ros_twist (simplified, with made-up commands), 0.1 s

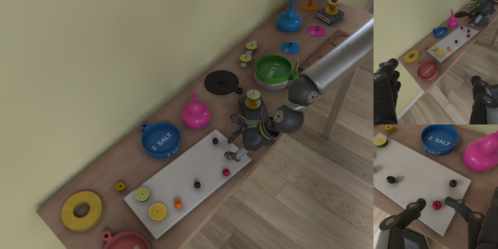R 566 -142 939, 60 23 -77, 41 -91 4, 33, tips 0 -27 145, 23 101 131, 0 24 147, -23 102 130. L 410 344 1122, 66 -54 -52, -74 -59 -32, 126, tips 0 76 145, 23 -74 147, 0 -74 147, -23 -74 147. Base. Camera 240 362 1816, 44 -44 -78, -78 -62 -9

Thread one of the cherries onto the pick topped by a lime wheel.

right_twist: {linear: {x: -0.001, y: -0.001, z: -0.008}, angular: {x: 0.00, y: 0.00, z: 0.00}}
right_gripper: {position: 0.034}
right_thumb: {thumb_x: 0.000, thumb_y: 0.000, thumb_z: 0.000}
right_index: {index_x: 0.000, index_y: 0.000, index_z: 0.000}
right_middle: {middle_x: 0.000, middle_y: 0.000, middle_z: 0.000}
right_ring: {ring_x: 0.000, ring_y: 0.000, ring_z: 0.000}
left_twist: {linear: {x: 0.000, y: 0.000, z: 0.000}, angular: {x: 0.00, y: 0.00, z: 0.00}}
left_gripper: {position: 0.126}
left_thumb: {thumb_x: 0.000, thumb_y: 0.000, thumb_z: 0.000}
left_index: {index_x: 0.000, index_y: 0.000, index_z: 0.000}
left_middle: {middle_x: 0.000, middle_y: 0.000, middle_z: 0.000}
left_ring: {ring_x: 0.000, ring_y: 0.000, ring_z: 0.000}
cmd_vel: {linear: {x: 0.000, y: 0.000}, angular: {z: 0.00}}
